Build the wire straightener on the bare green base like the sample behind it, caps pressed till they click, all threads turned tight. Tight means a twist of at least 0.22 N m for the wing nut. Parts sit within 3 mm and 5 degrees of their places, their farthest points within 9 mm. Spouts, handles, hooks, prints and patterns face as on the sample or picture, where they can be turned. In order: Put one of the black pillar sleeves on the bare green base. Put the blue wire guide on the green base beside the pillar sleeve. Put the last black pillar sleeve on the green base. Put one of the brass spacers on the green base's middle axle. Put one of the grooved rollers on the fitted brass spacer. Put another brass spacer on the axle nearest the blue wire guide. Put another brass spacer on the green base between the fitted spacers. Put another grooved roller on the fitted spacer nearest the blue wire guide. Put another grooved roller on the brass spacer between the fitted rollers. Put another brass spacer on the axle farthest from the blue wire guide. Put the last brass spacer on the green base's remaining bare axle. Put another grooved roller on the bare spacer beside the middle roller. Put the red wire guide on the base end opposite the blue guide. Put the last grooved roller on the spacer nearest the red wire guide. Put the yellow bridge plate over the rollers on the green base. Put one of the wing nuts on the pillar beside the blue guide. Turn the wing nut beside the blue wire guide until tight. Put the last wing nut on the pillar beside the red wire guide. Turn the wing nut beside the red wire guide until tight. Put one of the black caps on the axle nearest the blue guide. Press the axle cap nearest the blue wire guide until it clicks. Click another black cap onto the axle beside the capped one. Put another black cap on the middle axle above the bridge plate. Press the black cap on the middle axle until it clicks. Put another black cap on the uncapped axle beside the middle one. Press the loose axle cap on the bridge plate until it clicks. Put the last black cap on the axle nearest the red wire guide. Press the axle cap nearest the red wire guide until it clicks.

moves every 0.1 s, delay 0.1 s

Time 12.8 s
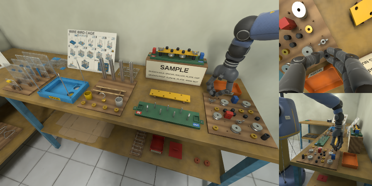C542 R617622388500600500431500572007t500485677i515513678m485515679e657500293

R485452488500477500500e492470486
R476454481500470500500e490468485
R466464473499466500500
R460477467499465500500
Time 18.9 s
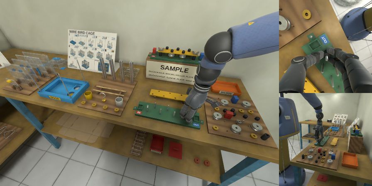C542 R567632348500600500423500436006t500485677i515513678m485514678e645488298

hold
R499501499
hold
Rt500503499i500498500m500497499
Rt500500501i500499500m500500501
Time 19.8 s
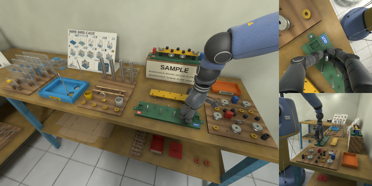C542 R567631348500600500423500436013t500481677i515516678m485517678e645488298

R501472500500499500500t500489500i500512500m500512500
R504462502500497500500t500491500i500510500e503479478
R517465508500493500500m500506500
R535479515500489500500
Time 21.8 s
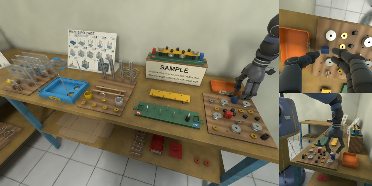C542 R644624380500600499482499402036t500470677i515528678m485529678e669502279

R498500499501500500500
hold
hold
hold
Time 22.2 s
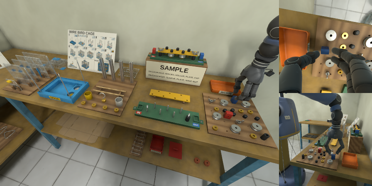C542 R644624380500600500482500402036t500470677i515528678m485529678e669503279

R499505501500499500500
R500511501500498500500
R500514500
R500513499
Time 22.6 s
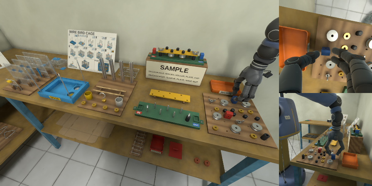C542 R644629381500600500484500401036t500470677i515528678m485529678e670505280

R499508499
hold
hold
hold
Rt500504500i500496500m500496500
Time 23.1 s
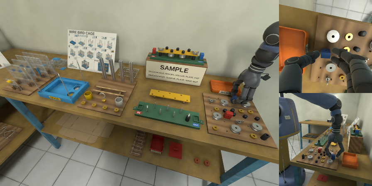C542 R644631381500600500484500401035t500470677i515528678m485529678e670507281

Rt500505500i500495500m500495500
Rt500505500i500495500m500495500
Rt500505500i500495500m500495500
Rt500501500i500499500m500495500
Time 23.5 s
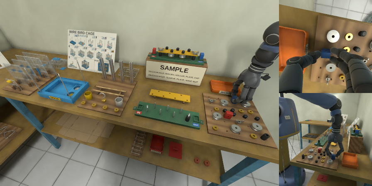C542 R644631381500600500484500401026t500475677i515524679m485523678e670507281

Rt500501500i500499500m500499500
Rt500504499i500497499m500498499
Rt500508497i500494498m500496498
R499497499t500509497i500493498m500494498
R498487499
R495476498i500493498m500494498
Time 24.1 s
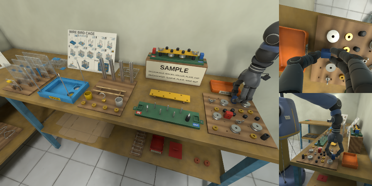C542 R644629380500600500484500401024t500476677i515523678m485523678e670506280

R482468492
R468467484500501499500e495483493
R454474478500503499500e495485494
R445485473499503500500e496491498
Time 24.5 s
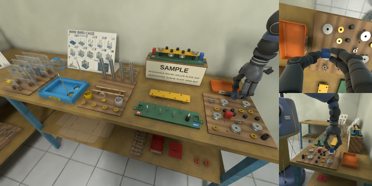C542 R630616374501600501481501402024t500476677i515523678m485522678e669498276

R442494472499503501500e497496502
R441498472499503501500e496497505
R440499471499503501500e494498508
R440499471499503501500e492498510
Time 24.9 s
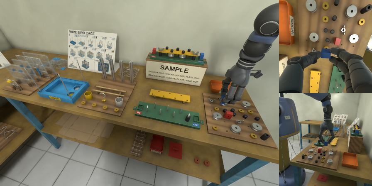C542 R605616362501600500477500403024t500476677i515523678m485522678e666496278

R441500471499503500500e490498513
R442502472499503500500e488499517
R448508475499502501500e489502518
R457513479499502501500e491505518
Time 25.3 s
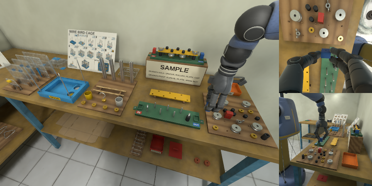C542 R585617352501600500474501404024t500476677i515523678m485522678e661494285

R474517487e496510515
R489517495e502513510
R497512499500500501500e504511504
R499505500e504506500
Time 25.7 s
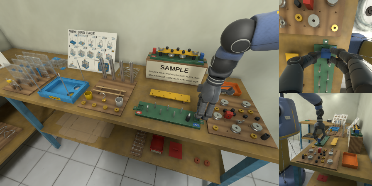C542 R579625349501600500473500404024t500476677i515523678m485522678e659497290

hold
R498498499
hold
hold
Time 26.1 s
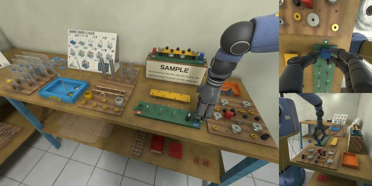C542 R578625349500600500473500404024t500476677i515523678m485522678e659497290

hold
R499500500
R498502500
R498503500
R499503500
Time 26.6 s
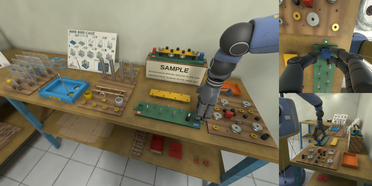C542 R578626349500600500473500404024t500476677i515523678m485522678e659498291

R499503499
R499503499
R499503499
R498503499
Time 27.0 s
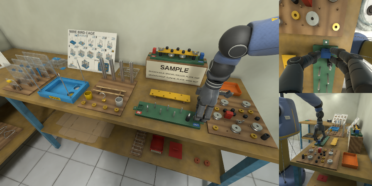C542 R578629349500600500473500404024t500476677i515523678m485522678e659500291

R498503499
R499503500
R499502499
hold
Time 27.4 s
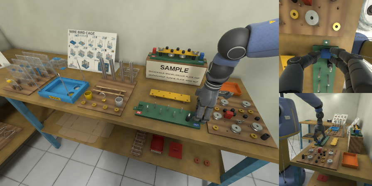C542 R578629349500600500473500404023t500476676i515523678m485522678e659501292

hold
Rt500506498i500495498m500496499
R499500499t500502500i500498500m500499500
Rt500499500i500501500m500501500
R499498499t500498500i500502500m500502500
R500489499500499500500t500497500i500503500m500503500
R504478498500497500500i500503500m500503500e504488486
R517472492500491500500e512485473
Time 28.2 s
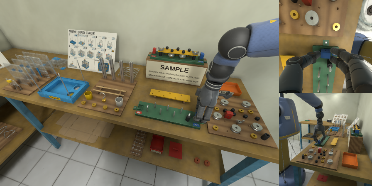C542 R579625349500600500474500403030t500473677i515526678m485525678e660498289

R532473486500485500500e521489461
R546481481500480500500t500499500m500501500e529496452
R554489479500478500500e532503448
R557495478500477500500e530508448
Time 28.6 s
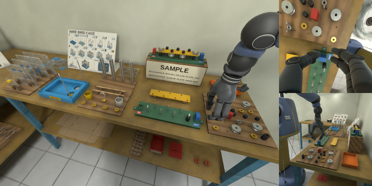C542 R595618343500600500497500400032t500472677i515527678m485526678e671495270

R557498478500477499500e529511448
R556499478500477499500e526513449
R557498478500477499500e524515449
R557500478500477499500e522517450
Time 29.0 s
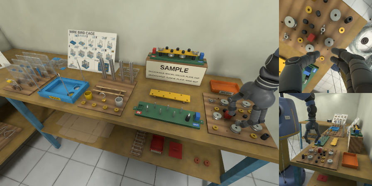C542 R622617332499600500535501406033t500472677i515527678m485527678e682500247

R556502478500478498500e519518453
R549507481500480498500e515518462
R539511485500483498500
R522515491500490499500
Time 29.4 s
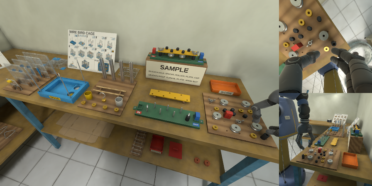C542 R641620325499600500559501419033t500472677i515527678m485527678e689508230

R508516496
R500511499
R499504500
R498500500500500499500
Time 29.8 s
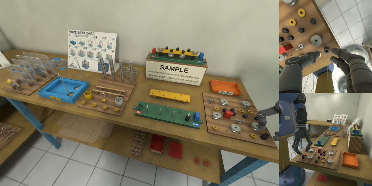C542 R645626323499600500563501423033t500472677i515527678m485527678e690511229

hold
hold
hold
R500501500t500502499i500499500
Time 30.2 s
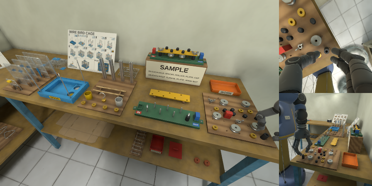C542 R645626323500600500563500423033t500472677i515527678m485527678e690511230

R501505500t500509497i500494498m500494498
R501507499t500504500i500497500m500497500
R500507499t500506498i500495499m500495499
R499507500t500516494i500487496m500488496
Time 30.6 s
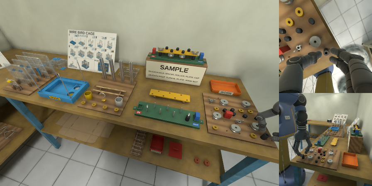C542 R646629323500600500563500423021t500479675i515522677m485522677e691512230

R498507500t500502500i500498500m500499500e501502501
R498506500t500507499i500494499m500495499
R499506499t500488505i500507503m500506503
Rt500489504i500505502
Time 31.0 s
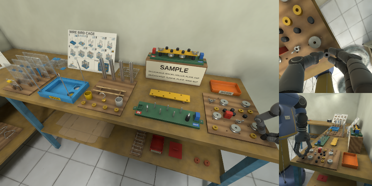C542 R646632324500600500563500423012t500483675i515517676m485518676e691513231

Rt500489503m500505502
Rt500497501m500502501
Rt500501499
Rt500502499
Rt500502499
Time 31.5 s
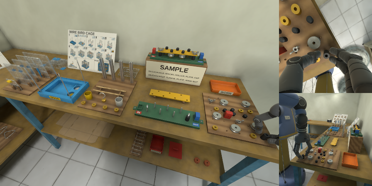C542 R646633323500600500563500423025t500475677i515522678m485523678e691513231

R499499499t500505500i500495500m500495500
hold
Rt500505500i500495500m500494500
Rt500505500i500495500m500494500
Rt500505500i500495500m500494500
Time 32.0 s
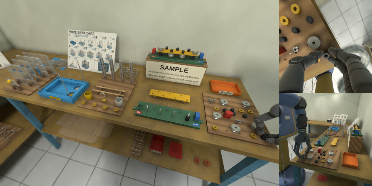C542 R646633323500600500563500423012t500482677i515516678m485516679e691513231

Rt500505500i500495500m500494500
Rt500499500i500494500m500500499
Rt500503499i500498499m500497499
Rt500506498i500497498m500495498
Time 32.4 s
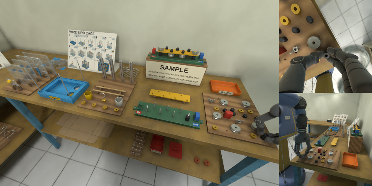C542 R646633323500600500563500423009t500482677i515512678m485515679e691513231

hold
R498492500
R498481500i500497499m500495498
R495467500500502500500
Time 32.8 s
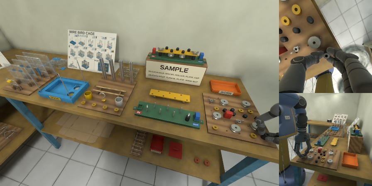C542 R646630324500600500563500423007t500484677i515513678m485514679e690512230

R489455502500504500500e493481496
R476452506500507500500e488474507
R461458511499509499500t500505498i500496499m500494498e485472521
R448471515499510500500t500506498e482474533
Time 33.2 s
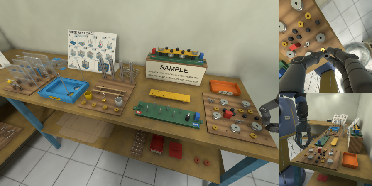C542 R637612326500600501556500417007t500484677i515513678m485514678e686502233

R441484518499510500500e481478541
R437494518500510500500t500506497e480483546
R436499518500510501500e478486548
R436499518500510501500e476488549
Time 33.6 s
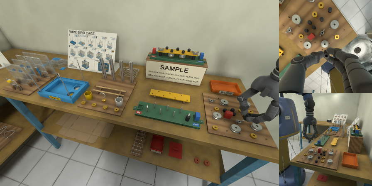C542 R612608334501600500542500409007t500484676i515512678m485514678e676492253

R436499517500510501500e474490549
R436499518500510501500e471492549
R436500519500510501500e469494549
R436500519500510501500e467495548
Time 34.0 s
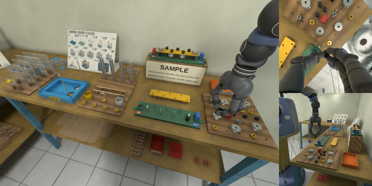C542 R585607342501600500529499404007t500484676i515512678m485514678e662486275

R436500518500510501500e465496547
R436499518501510501500e462498545
R436499519501510501500e460500544
R436499518500510501500e458501543
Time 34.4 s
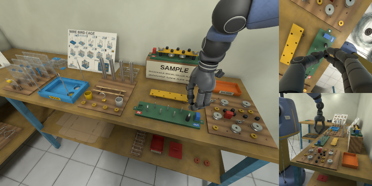C542 R558607350501600500514500401007t500484676i515512678m485514678e644483295

R436499519500511501500e457502541
R436501518501510501500e455504539
R437501518501510501500e454505536
R442504517500510501500e456508533
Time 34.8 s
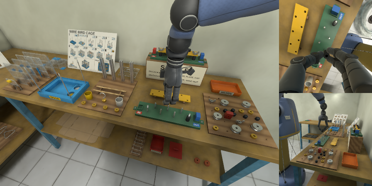C542 R529608359501600500497500400007t500484676i515512678m485514678e623484312

R449510515500509501500
R464515510501506500500
R482518504
R495515500
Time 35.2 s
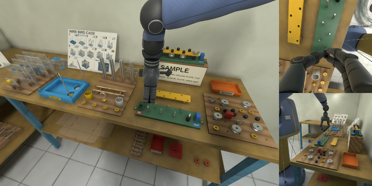C542 R517614362501600499489500401007t500484676i515512678m485514678e609488322

R500508499t500504499i500497499m500495498
hold
R499500500
hold
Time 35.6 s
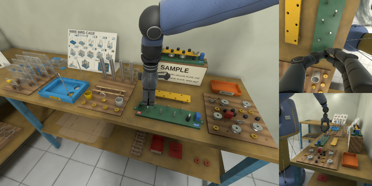C542 R517616363500600500489500401007t500483677i515512678m485514678e609490323

hold
hold
R499500499
R499502499500500501500
R499503500
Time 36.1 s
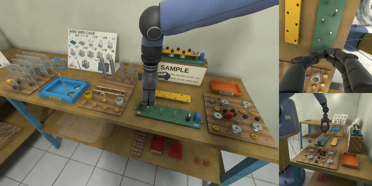C542 R517617363500600500490500401007t500483677i515512678m485514678e610491324

R499504500500500500500
R499504499
R498505499
R499505499
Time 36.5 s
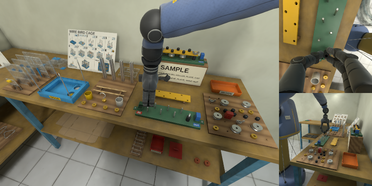C542 R517619363500600500490500401007t500483677i515512678m485514678e610492324

R499505500
R499504500
R498504499
R498505499
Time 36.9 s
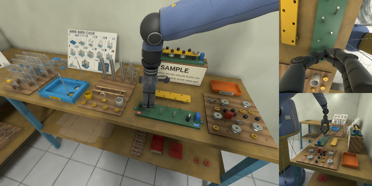C542 R517622363500600500490500401007t500483677i515512678m485514678e610494325

R499505499
R499505500e499502501
R499505499
R499505499
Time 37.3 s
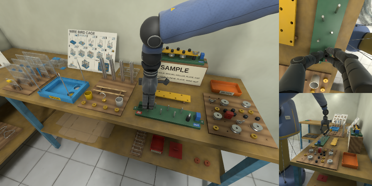C542 R517624363500600500490500401007t500483677i515512678m485514678e609494326

R499505499
R499505500
R499504500
R498504499
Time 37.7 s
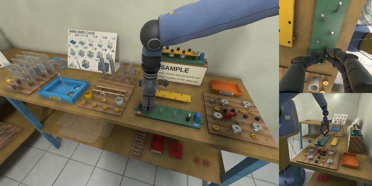C542 R517627363500600500490500401007t500483677i515512678m485514678e609496327

R498504499
R499505500
R499505500
R499505499
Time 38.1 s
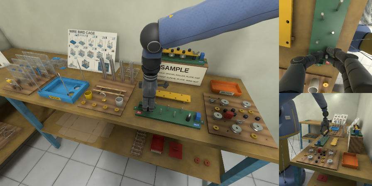C542 R517629363500600500490500401007t500483677i515512678m485514678e609498328

R498505499
R498505499
R499505500
R499503500
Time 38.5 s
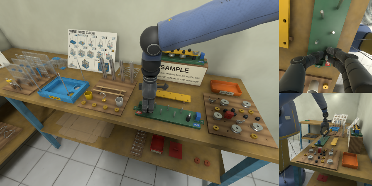C542 R517631363500600500490500401007t500484677i515512678m485514678e609499329

R499501499
Rt500505498
Rt500506498m500494498
Ri500497499
Rt500503499i500498499m500497499
R499500500t500499500i500499500m500500501
Rt500498500i500502500m500502500
R499499499t500497500i500503500m500503500
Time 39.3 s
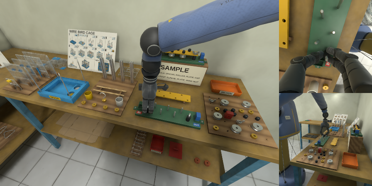C542 R517631363500600500490500401008t500483677i515512678m485514679e609500329

R499495499t500496500i500505500m500504499
R499487500m500504500
R499481500t500499500i500505500
R499481499
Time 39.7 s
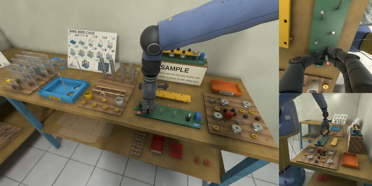C542 R517628363500600500490500401016t500479677i515517678m485518678e610497327

R499486499
hold
hold
hold
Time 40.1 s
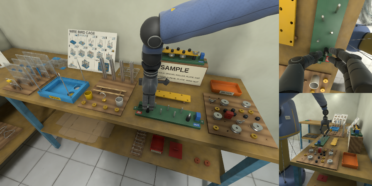C542 R517624363500600500490500401018t500479677i515520678m485519678e610495326

hold
Rt500499500m500501500
Rt500490503i500510503m500511503
Rt500472506i500533506m500532506
Rt500445504i500550504m500556503
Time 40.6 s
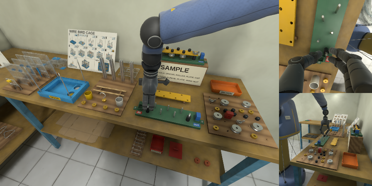C542 R517624363500600500490500401040t500468680i515531681m485531682e610495326

Rt500441497i500558497m500558497
Ri500541494m500541494
Rt500480494i500523495
Rt500493497i500508497
